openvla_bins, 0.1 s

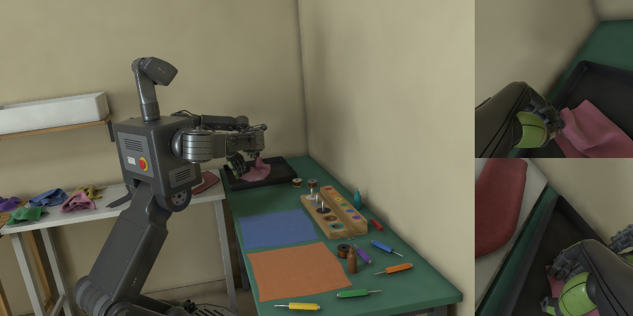R 0 88 1947, 32 93 20, 4 -22 97, 30, tips 15 24 125, 21 69 126, 4 69 125, -12 70 121, -28 71 110. L 97 -11 2039, 13 95 29, -33 32 -89, 0, tips 12 -45 124, 22 -50 125, 3 -51 127, -13 -47 122, -28 -48 110. Base. Camera 663, -12 -95 -29

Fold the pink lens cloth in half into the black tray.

128 124 127 128 128 128 80 128 128 128 128 128 128 128 128 128 128 128 128 128 128 128 128 128 128 128 128 128 0 128 128 128 128 128 128 128 128 128 128 128 128 128 128 128 128 128 128
